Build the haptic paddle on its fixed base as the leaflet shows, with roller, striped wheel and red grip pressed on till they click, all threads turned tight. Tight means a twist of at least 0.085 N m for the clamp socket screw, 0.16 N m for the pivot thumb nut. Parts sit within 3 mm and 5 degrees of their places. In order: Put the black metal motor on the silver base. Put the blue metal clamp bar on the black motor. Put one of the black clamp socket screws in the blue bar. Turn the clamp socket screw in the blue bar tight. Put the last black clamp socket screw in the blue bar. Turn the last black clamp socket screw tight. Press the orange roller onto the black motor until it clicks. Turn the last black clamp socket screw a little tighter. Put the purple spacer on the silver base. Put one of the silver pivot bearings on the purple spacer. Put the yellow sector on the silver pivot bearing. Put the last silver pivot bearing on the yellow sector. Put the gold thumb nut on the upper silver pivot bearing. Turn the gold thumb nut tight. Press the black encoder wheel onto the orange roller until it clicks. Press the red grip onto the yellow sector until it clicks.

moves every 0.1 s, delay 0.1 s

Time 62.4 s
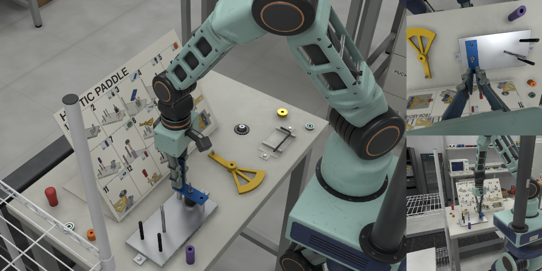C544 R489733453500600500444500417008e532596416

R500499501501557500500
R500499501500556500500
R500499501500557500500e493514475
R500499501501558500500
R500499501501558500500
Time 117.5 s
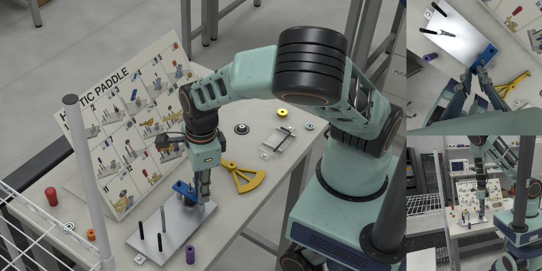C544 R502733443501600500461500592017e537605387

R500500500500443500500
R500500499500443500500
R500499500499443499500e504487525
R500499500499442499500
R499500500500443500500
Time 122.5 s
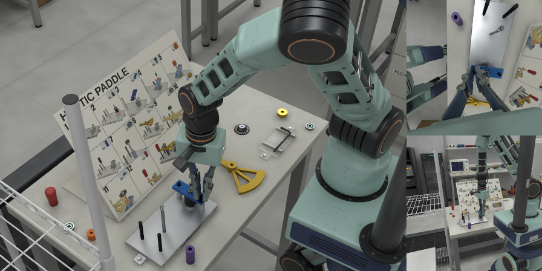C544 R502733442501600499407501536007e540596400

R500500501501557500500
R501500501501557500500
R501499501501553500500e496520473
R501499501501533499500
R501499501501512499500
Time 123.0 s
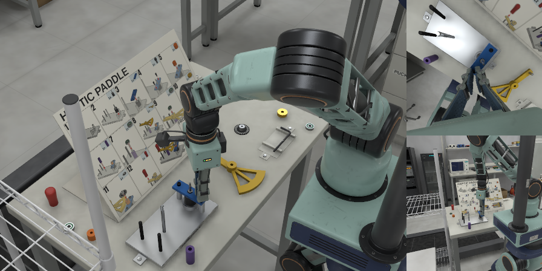C544 R502733442500600499481501598007e537606387

hold
hold
R501499501501499500510
R501499501500499500509
hold
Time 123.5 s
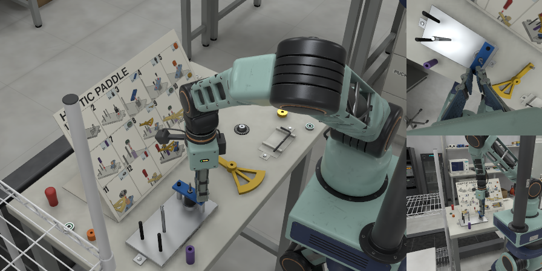C544 R502733443501600500485500599015e537607384

hold
R500501499500496500500
R500500500500476500500
R500500500500454500500
R500500500500444500500
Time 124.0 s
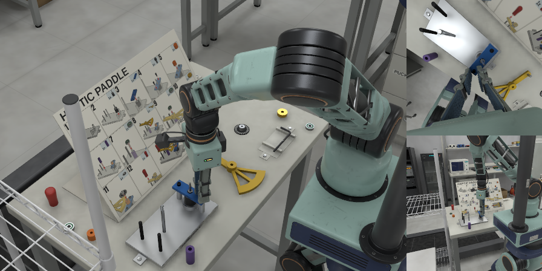C544 R502733443501600500461501592017e537605387

R500500500500444500500
R500500500500443500500e505485524
R500499500500443500500
R500499500500442500500
R500500500500442500500
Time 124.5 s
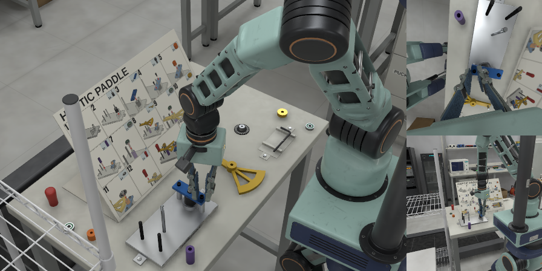C544 R502733442501600500400501507017e540596401

R500500500500444499500
R500499500500444499500e502493519
R500499500500443500500
R500500500499442500500
R500500500499443500500
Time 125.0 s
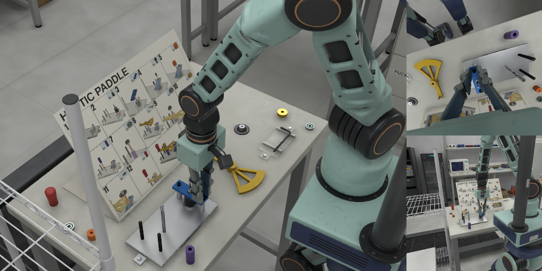C544 R502733442501600500446501416017e543591413

R499500500500442500500e502497515
R500500500500443500500
R500500500500443500500
R500500501500443500500
R500500500500444499500
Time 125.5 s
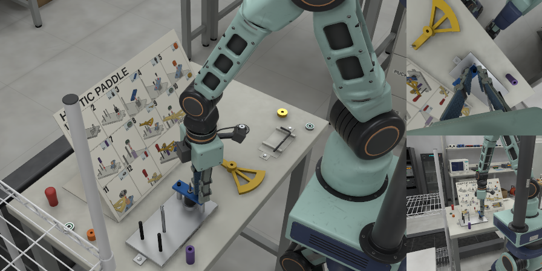C544 R502733443501600500551500414017e544589423

R500500499500443499500e501499510
R500500500500443500500
R501501500500442500500
R500501500500443500500
R499500500499443500500
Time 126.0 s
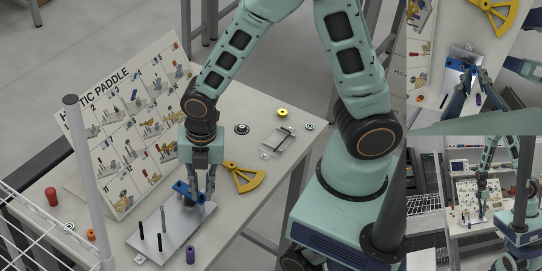C544 R502733443501600501600499506017e545588430

R500500500499447500483e501499509
R500500500500467500500
hold
R500500500500499500500
hold
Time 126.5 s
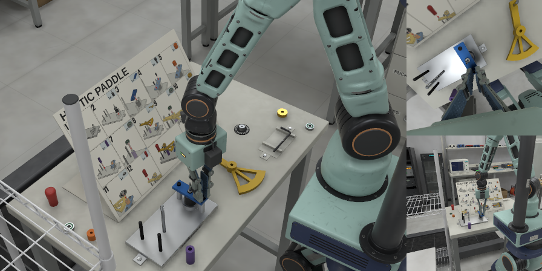C544 R502733443501600500578499562008e545588434

hold
R500500500500504500500
R500500500500524500500
R500500500500546500500
R500500500500556500500
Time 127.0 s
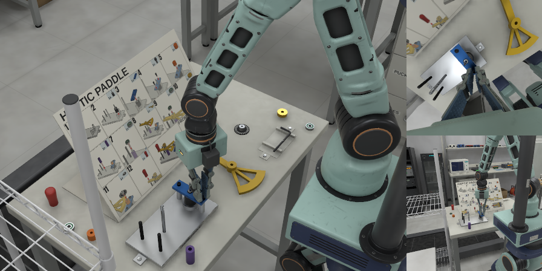C544 R502733443501600500591499541007e545588433

R500500500500557500500
R500500500500557500500
R499500500500556500500e498502484
R499500500501557500500
R499500500501558500500
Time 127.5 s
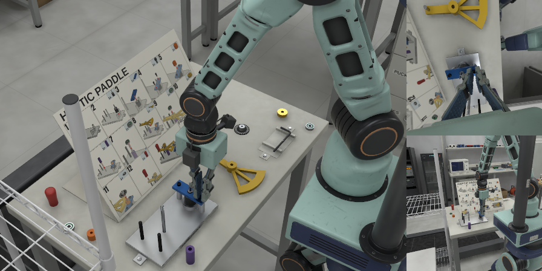C544 R502733443501600500579499438007e544588427

R499500500500557500500
R499500500500558501500
R499500500501558501500
R499500500501557500500e497504481
R499500501500557500500
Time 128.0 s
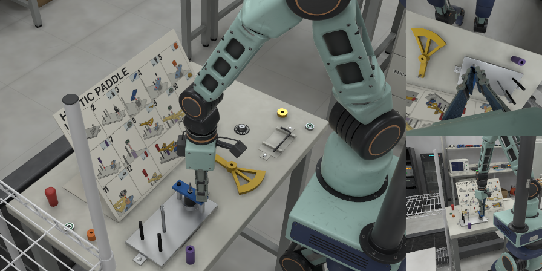C544 R502733442501600500481500402007e543590419

R499500501500556500500e497506479
R499500501501557500500
R499500501501557500500
R500500501501558500500
R500500501501557500500e496511474
